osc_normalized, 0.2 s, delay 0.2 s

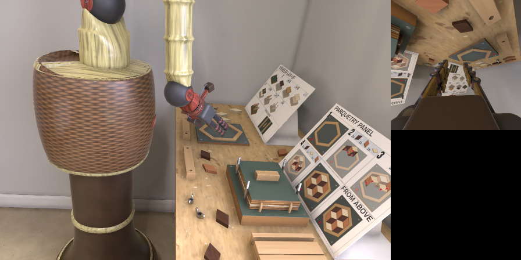R 428 -6 132, 50 61 -62, -77 63 -1, 40. Base. Camera 326 -933 556, 3 90 -43, 99 2 10

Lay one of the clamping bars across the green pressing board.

[-0.147, 0.251, -0.034, -0.003, 0.008, 0.247, 0.39, 0.000, 0.000, 0.000]
